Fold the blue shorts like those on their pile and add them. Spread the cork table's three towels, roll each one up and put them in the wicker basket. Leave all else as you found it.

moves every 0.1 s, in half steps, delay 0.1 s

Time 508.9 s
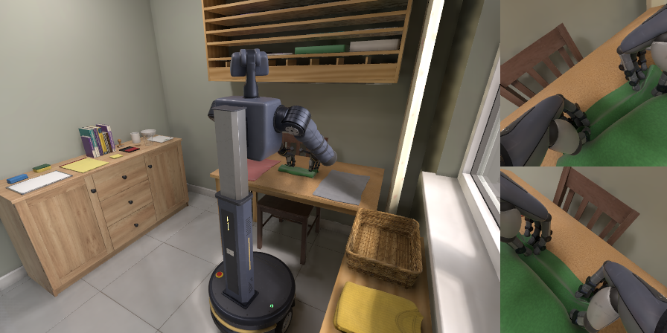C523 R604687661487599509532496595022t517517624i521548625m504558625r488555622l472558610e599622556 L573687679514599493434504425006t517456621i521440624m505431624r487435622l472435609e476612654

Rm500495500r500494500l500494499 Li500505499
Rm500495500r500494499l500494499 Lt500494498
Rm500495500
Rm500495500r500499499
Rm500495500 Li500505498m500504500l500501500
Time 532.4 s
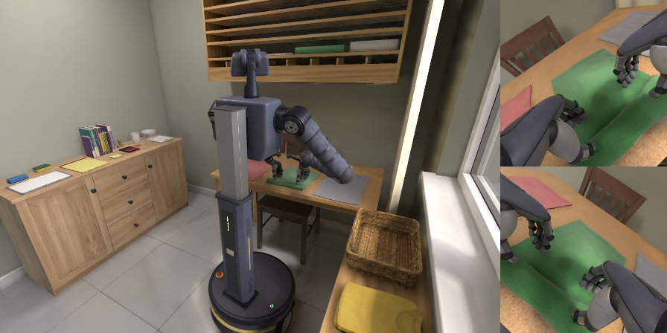C523 R573681609479598498533508594040t515519624i521574625m504575625r488575622l473577609e605627512 L542681627510598481435492425040t515481624i521426626m504426625r487425621l472424609e450615652

R491482488506502504500 L499482484502498494500
R489484487504502502500 L497482480500498494500
R494490490
L498498496
R500500500 L500500500
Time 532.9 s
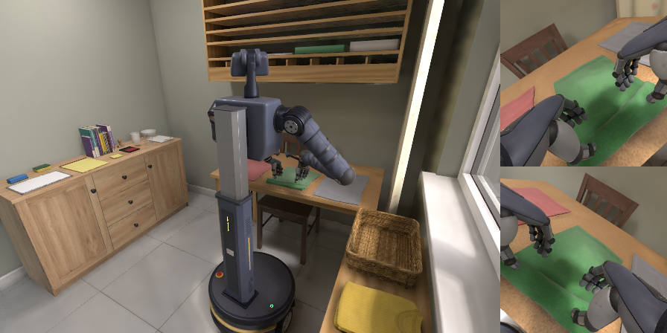C523 R571678607478598503534505594040t515519624i521574625m504575625r488575622l473577609e605626508 L542678623514597482436495424040t515481624i521426626m504426625r487425621l472424609e448616651

hold
R498500496502500500500t500504500i500496500m500496500r500496500l500496500 L500500496502500500500t500496500i500504500m500504500r500504500l500504500
R489498481510500496500i500498500m500499500 L489498481510500496500i500503499m500501500
R480498467519500489500t500508499i500496499m500498499 L480496465519500489500t501491499i500505499m500501500
R478502463523500487500t500500501i500499500m500499500 L478502461523500487500t500499500i500501500e489526475
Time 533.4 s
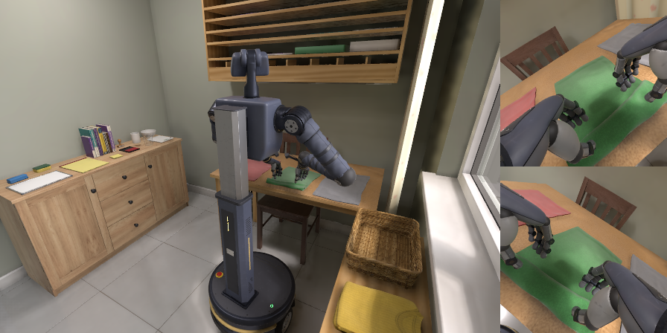C523 R569677605480598508534500594035t515523624i521572625m504573625r488571622l473573609e604626505 L541678621516598487436501424034t515477624i521429625m504428625r487429621l472427609e448618650

R480508469523500487500t500503500i500497500m500498500 L482510467521500487500t500496499i500503500m500502500r500501500
R485518477521500487500t500498501i500499501m500498501 L487518477519500487500t500501500i500499500m501500500
R491526482519500489500t500504499i500499500m500499500 L489526483519500489500t500496499i500501500m500501500
R494528490514500491500t500499500m500499500e475506473 L494528490516500491500t500503500i500499500m500501500
R496526496510500494500 L498528496510500494500m500502500
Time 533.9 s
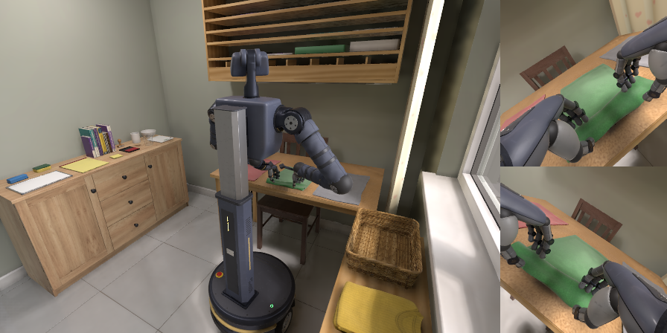C523 R566682598492596527533477592029t515526624i521569625m504570625r488571622l473573609e596628491 L537682615527596506437523426028t515473623i521431625m504428625r487430621l472427609e445625643

R500522500506500498500i500501500 L500522500506500496500t500503501
R502516502504500500500 L500514500
L500506500
hold
hold
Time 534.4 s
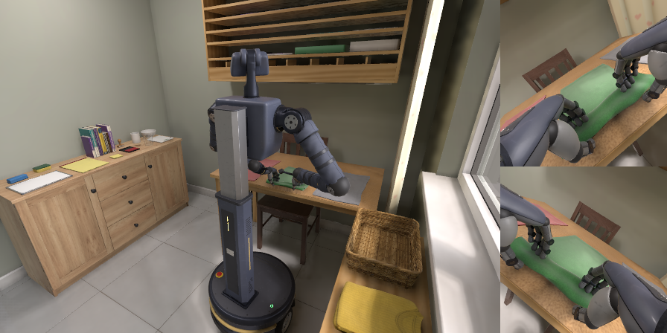C523 R566686599493595531532473591031t515524624i521570625m504570625r488571622l473573609e592629489 L537686615530595510438527427031t515476624i521430625m504430625r487430621l472427609e445627640

R502500502506500496500t500501500i500499500m500499500r500498500l500498500 L500502504508500498500t500498500m500501500r500501500l500502500
R504502504514500491500t500505500i500495500m500495500r500495500l500495500 L502502508514500493500t500495500i500504500m500505500r500505500l500505500
R504502504516500491500r500495500 L502502506516500491500l500505500
R502500504512500493500t500504500i500495500m500495500r500495500l500495500 L500500504512500493500t500495500m500504500r500505500l500505500e504504498
R504498506496500502500t500504500i500495500m500495500r500495500l500495500 L502498506496500502500t500496500i500504500m500505500r500505500l500505500
